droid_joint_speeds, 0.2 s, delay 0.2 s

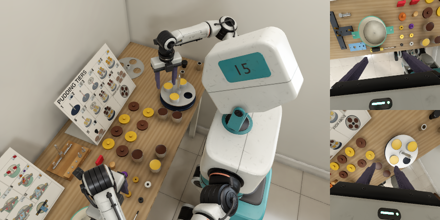R joints 115 53 -98 107 -72 97 -79, 425 -247 195, 0 -1 -100, -73 -68 0, 68. L joints 130 75 -98 110 112 -115 40, 346 379 262, 0 0 -100, 0 -100 0, 128. Torso joints 300. Base. Camera 110 541 1123, 22 -55 -80, -92 -38 1

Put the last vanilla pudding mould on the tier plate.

[-0.14, -0.51, 0.04, 0.14, -0.01, -0.25, 0.54, 0.47, 0.00, 0.01, 0.00, 0.01, 0.00, 0.00, 0.00, 0.00, 0.002, 0.000, 0.000, 0.00]
